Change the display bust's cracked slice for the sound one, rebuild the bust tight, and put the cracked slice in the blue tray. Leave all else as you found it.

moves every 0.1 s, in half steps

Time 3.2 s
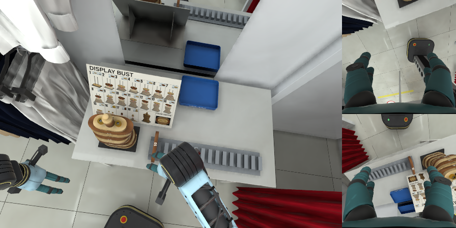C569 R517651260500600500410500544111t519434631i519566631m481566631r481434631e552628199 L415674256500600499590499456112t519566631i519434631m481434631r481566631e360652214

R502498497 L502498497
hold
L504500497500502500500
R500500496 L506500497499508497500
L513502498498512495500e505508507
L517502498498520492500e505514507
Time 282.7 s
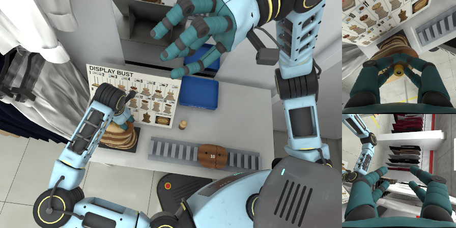C569 R508558297414525455477403490044t519470631i519530631m481530631r481470631e599607316 L472683309500600500573500432000t519508627i519496625m481483631r481517631e446639237

L515498476500648500500t500498499i500503498m500520491r500480491e498494487
L509498475500652500500t500499499i500503499m500519492r500481492
L505498475499652502500i500502499m500518492r500482492
L498498474499652502500
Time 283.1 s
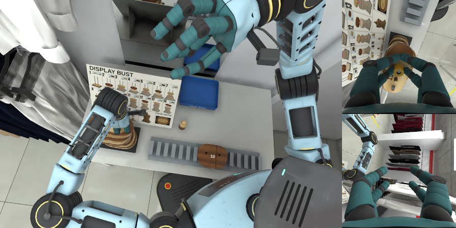C569 R508558297414525455477403489044t519470631i519530631m481530631r481470631e599607316 L473683305501600501499501400000t519509627i519496625m481483631r481517631e445639234

L495498476499652502500t500496499i500505498m500521491r500478491
L489498478499652502500t500495498i500507496m500523489r500476489
L487498482499646502500t500495498i500508496m500524489
L485498485499636502500t500496498i500506497m500522490r500477489e498500483
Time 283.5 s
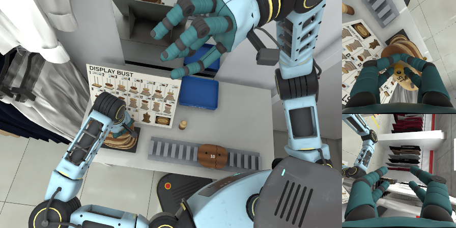C569 R508558297414525455477403490044t519470631i519530631m481530631r481470631e599607316 L472683302500600500425500434000t519508627i519496625m481483630r481517631e445640231

L487498490499620502500t500497499i500504498m500521491r500479491e499496490
L488498493500606500500t500498499i500503498m500519491r500480491
L490498497500582500500i500503499m500519492r500481492
L494498499500552500500t500499499i500502499m500518492r500481492
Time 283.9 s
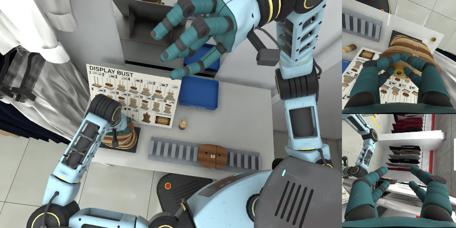C569 R508558296414525455477403489044t519470631i519530631m481530631r481470631e599607317 L469683300501600500401501488000t519509627i519496625m481483630r481517631e444640229

Lr500481492
Lt500498499i500503498m500518492r500481491
Lt500496499i500506497m500521491r500478490
Lt500495498i500507496m500523489r500476489
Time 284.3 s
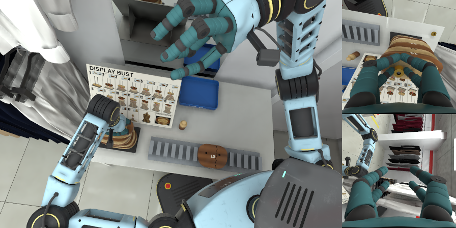C569 R508558296414525455477403489044t519470631i519530631m481530631r481470631e599607317 L468683300501600500400501499000t519509627i519496625m481484630r481517631e444640229

hold
Lt500501500i500501500m500516493r500483493
Lt500510503i500487504m500502499r500498498
Lt500517504i500478506m500491501r500508500
Lt500515503i500479505m500490501r500509500
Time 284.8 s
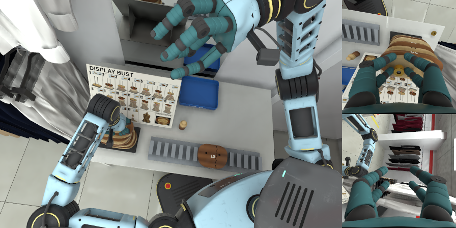C569 R508558297414525455477403490044t519470631i519530631m481530631r481470631e599607317 L469683301501600500400501500021t519521630i519483629m481480631r481520630e444640229

Lm500490501r500509501
Lm500495500r500509501
Lm500499500r500509501
L501498498r500509501
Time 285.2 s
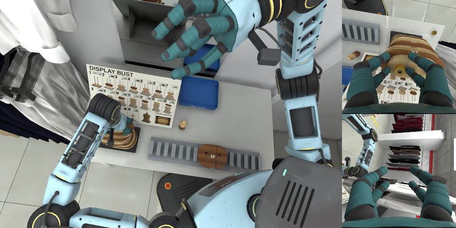C569 R509558297414525455477403489044t519470631i519530631m481530631r481470631e599607317 L469682301500600500400500500036t519526631i519474631m481473631r481523630e444640229

L501484498r500509501
L497468498499496502500
L482446495500478500500r500509501
L465432490500456500500
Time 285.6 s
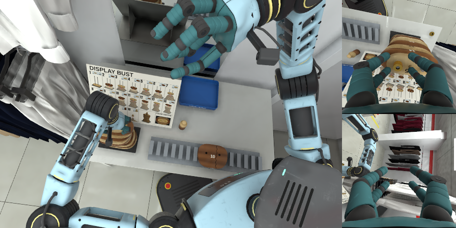C569 R508558297414525455477403490044t519470631i519530631m481530631r481470631e599607316 L467677300500600500400500494036t519526631i519474631m481474631r481530631e444639229

L445440483500432500500r500502501
L429456476500412500500r500496500
L418472475500402500500r500495500
L413482475499396502500r500495499
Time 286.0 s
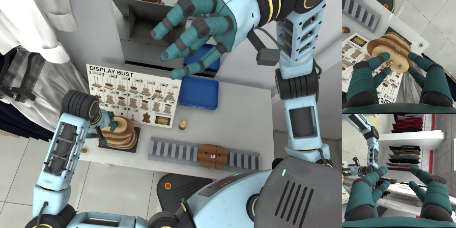C569 R508558297414525455477403489044t519470631i519530631m481530631r481470631e599607317 L456670297501600500414501449036t519526631i519474631m481474631r481528631e444637225

L413484475499396502500
L413484475499394502500
L413484475499396502500r500499500e501492478
L412484474499396502500
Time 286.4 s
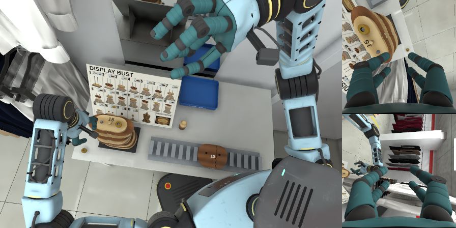C569 R508558297414525455477403490044t519470631i519530631m481530631r481470631e599607317 L441668293501600500456500410036t519526631i519474631m481474631r481526631e444637221

L412484474501396503500
L414492473501396503500
L424524476501408503500
L438562479500424500500
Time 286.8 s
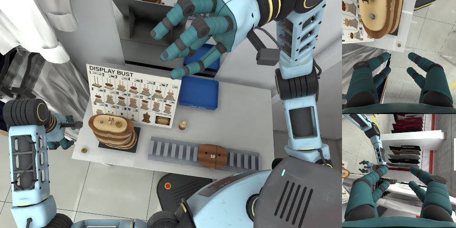C569 R508558297414525455477403490044t519470631i519530631m481530631r481470631e599607316 L427669290501600500510500401036t519526631i519474631m481474631r481526631e444636218

L455600486500444500500
L467624489501458503500
L475636491501468503500
L480642491501472503500
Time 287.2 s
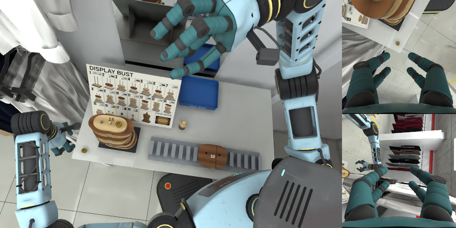C569 R508558297414526455477403490044t519470631i519530631m481530631r481470631e599607316 L421688288501600500535499406036t519526631i519474631m481474631r481526631e444640215

L480644491502474501500
L480646491502474501500
L480646491502474501500
L480644491502474501500e501526519
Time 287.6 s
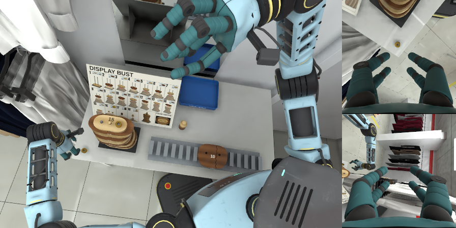C569 R508558297414526455477403489044t519470631i519530631m481530631r481470631e599607316 L417712287501600499549499413036t519526631i519474631m481474631r481526631e444644216

L482644492502474501500e501528530
L483636493502476501500
L488600493501482503500
hold
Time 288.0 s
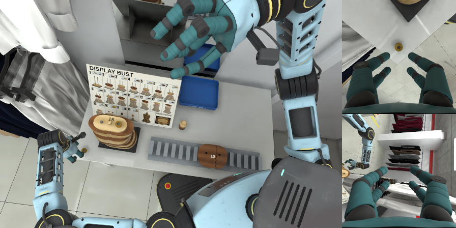C569 R508558297414526455477403490044t519470631i519530631m481530631r481470631e599607316 L414732286501600499560499420036t519526631i519474631m481474631r481526631e444649221

hold
hold
hold
hold
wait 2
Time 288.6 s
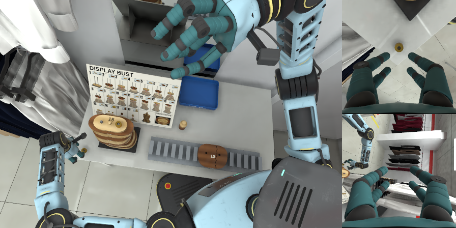C569 R508558297414525455477403490044t519470631i519530631m481530631r481470631e599607316 L414733286500600500560500420036t519526631i519474631m481474631r481526631e444650221

L504514500
L506532501503502499500
L506548501
L504556500
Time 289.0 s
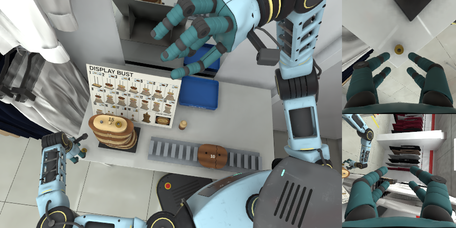C569 R508558297414525455477403489044t519470631i519530631m481530631r481470631e599607316 L414737286500600500560500420036t519526631i519474631m481474631r481526631e444651222

L503552499
L503546499
L502530497
hold
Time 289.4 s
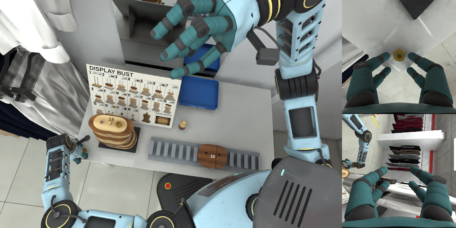C569 R508558297414526455477403490044t519470631i519530631m481530631r481470631e599607316 L414745286501600501560500420036t519526631i519474631m481474631r481526631e445655225

hold
hold
hold
Lt500489500i500511500m500511500r500489500
Lt500496499i500507498m500508498r500493498
